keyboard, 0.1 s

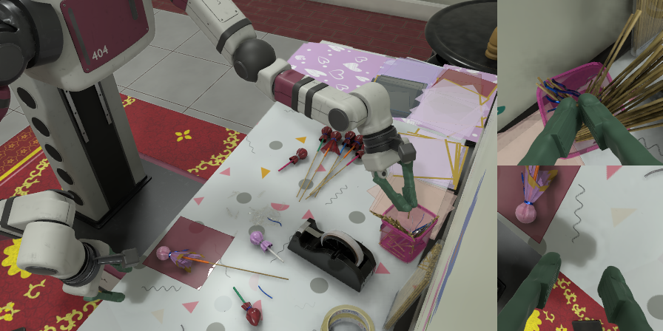R -289 718 463, 18 93 33, -18 36 -91, 37. L 254 691 593, 35 78 -51, -83 0 -56, 0. Camera 813, -5 69 72, 100 7 0

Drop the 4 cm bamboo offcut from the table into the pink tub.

L> z16
